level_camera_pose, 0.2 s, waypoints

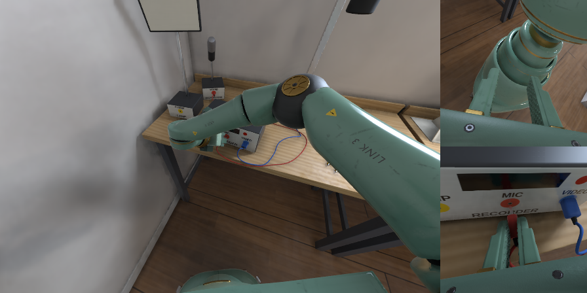R 7 425 414, 53 67 53, 85 -34 -41, 11. L -322 448 -110, 80 59 15, 28 -14 -95, 36. Base. Head -5 48. Camera 479, 0 74 67, 100 0 0
R502606353553567553585466459011 L420612223580559515528486405036 B500500500 E500500

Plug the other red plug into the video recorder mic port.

R503606355552567553585466460000 L420612222
